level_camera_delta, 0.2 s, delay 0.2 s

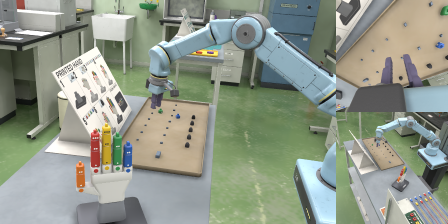R -23 437 1173, -11 99 5, 56 2 82, 23. Base. Camera 1430, 2 37 93, 100 -7 0

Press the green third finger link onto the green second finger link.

R515531605501524499500
